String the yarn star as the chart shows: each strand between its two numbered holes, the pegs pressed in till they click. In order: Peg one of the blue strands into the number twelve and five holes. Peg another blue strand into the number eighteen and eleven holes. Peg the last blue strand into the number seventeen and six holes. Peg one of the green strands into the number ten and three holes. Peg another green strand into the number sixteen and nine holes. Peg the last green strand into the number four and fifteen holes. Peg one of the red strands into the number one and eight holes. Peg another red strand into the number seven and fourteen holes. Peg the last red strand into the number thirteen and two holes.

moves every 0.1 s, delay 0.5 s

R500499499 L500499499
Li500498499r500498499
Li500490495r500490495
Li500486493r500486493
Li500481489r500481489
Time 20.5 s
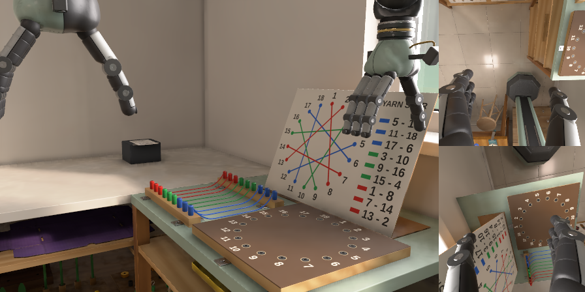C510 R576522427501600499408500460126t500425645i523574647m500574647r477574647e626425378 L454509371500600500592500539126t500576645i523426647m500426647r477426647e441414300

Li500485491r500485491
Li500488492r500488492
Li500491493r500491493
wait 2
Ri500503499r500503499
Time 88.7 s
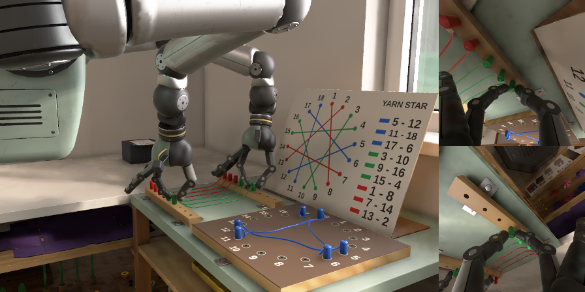C510 R473568477498596527402493516010t500486645i523603629m500513647r477602629e520471407 L523568505488596476598507480010t500514645i523400632m500487647r477397629e462469534

Ri500493505r500493504 Li500507504r500507505
Ri500493504r500493504
Ri500494504r500493504 L499498499i500504502
R500497499i500495503r500493504 L499496499i500505503r500502501e502496497
R499495499i500496502r500493504 L500495499i500506503r500502501
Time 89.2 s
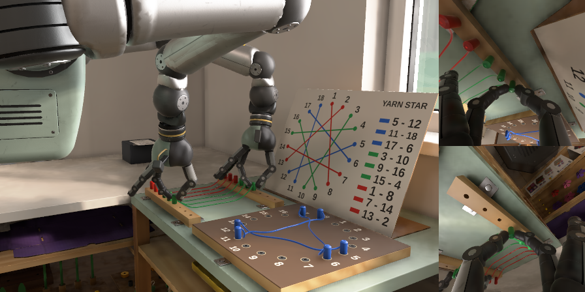C510 R473568477498596527402493516007t500486644i523594636m500511646r477594636e520471407 L523568505488596476598507480007t500513645i523408638m500489646r477406636e462469534

R499494498 L500494498
R499494498 L499494499r500503502
R500493499i500497501r500498501 L499493499i500503501r500503502
R500491499 L499491499
R500488498i500497501 L499487498
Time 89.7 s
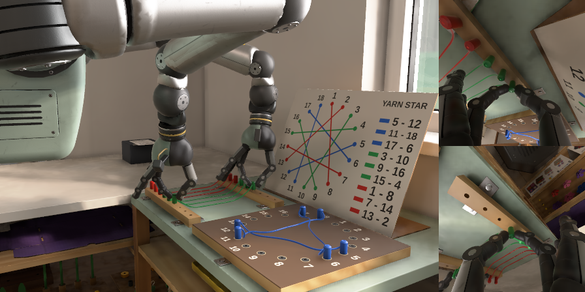C510 R473567477498596527402493516007t500486644i523585642m500511646r477583643e520471407 L523567505488596476598507480007t500513645i523417643m500488646r477412641e462468533

R501480495500499500500i500497501 L499479498500499500500r500500499
R504472490500497500500 L499472499500498500500
R513473478500492500500e512481469 L498473498500495500500r500501500
R522478465500487500500e518485454 L496478497500491500500r500504502
R529486458500484500500e520491444 L495486495500489500500r500506503
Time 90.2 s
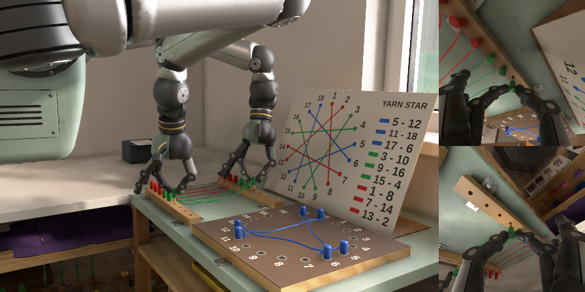C510 R473564477498596527402493516007t500486644i523580644m500511646r477579645e520469406 L523564505488596476598507480007t500513645i523423645m500488646r477416643e462466533

R533492457500483500500 L493492493500488501500
R536497459499482500500 L490497491500488501500
R538499461499482500500 L488498489500488500500
R539499463500482500500 L486499486500487500500
R541499465500482500500 L485499482500487500500
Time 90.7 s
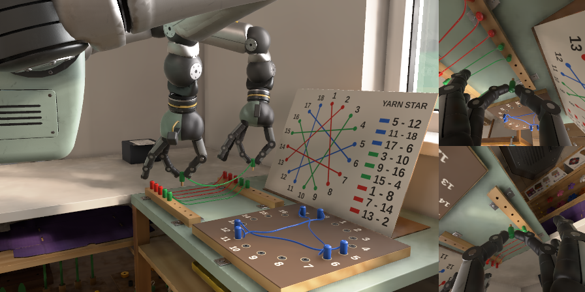C510 R480551466494596526400493502007t500486644i523578645m500511646r477579645e525460393 L522552505491596475599507490007t500513645i523423645m500488646r477418643e458460535

R543499469500482500500e498499464 L485499478500487500500
R544500471499481500500e496494475 L485500476500487500500
R543500475499481499500 L484500473500487500500
R543499479500481499500 L484499470499487500500
R542499482500481499500 L485499466499487500500
